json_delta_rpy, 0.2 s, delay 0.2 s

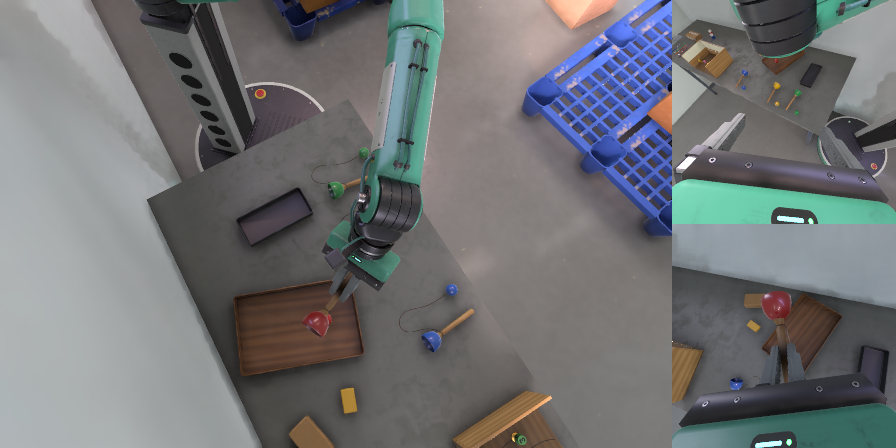R 481 -626 288, -20 -54 -82, -94 35 0, 11. L 503 -11 455, -9 -73 -68, -89 36 -27, 110. Camera 499 -731 1031, -7 28 -96, 96 26 0

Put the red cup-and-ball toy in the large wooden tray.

{"right": {"position": {"x": -10.3, "y": -5.3, "z": -31.9}, "grip": 0.00}}
